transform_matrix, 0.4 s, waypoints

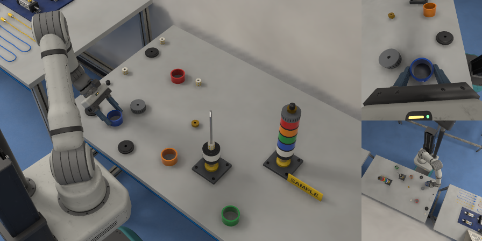R 362 261 784, 19 -68 -70, -96 -27 0, 60. Base. Camera -240 -897 2194, 41 51 -75, 74 -67 -6
matrix: 0.192 -0.962 0.193 0.362 -0.678 -0.272 -0.683 0.261 0.709 0.000 -0.705 0.784; gripper: 0.060
base: 0.000 0.000 0.000

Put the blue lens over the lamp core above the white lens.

matrix: 0.192 -0.962 0.193 0.362 -0.678 -0.272 -0.683 0.261 0.709 0.000 -0.705 0.791; gripper: 0.046
